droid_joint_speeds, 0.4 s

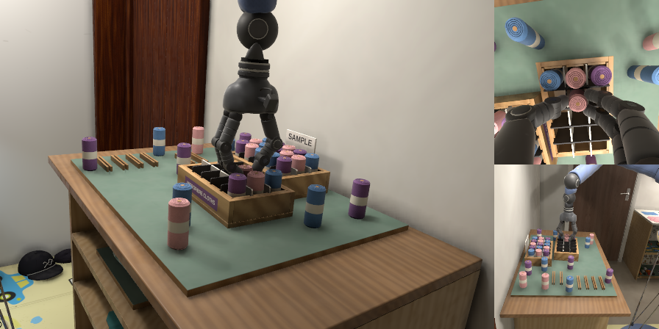R joints 105 31 -121 109 -65 5 -23, 717 -151 103, -1 -1 -100, -99 -13 1, 24, tips 0 -24 176, 15 22 177, -15 22 178. Torso joints 717. Base. Camera 479 -918 339, 29 92 -28, 96 -28 8

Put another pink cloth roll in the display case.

[0.00, 0.00, 0.00, 0.00, 0.00, 0.00, 0.00, 0.81, 0.000, -0.029, 0.008, 0.000, 0.023, 0.005, 0.000, 0.028, 0.006, 0.000, 0.000, 0.000, 0.000]
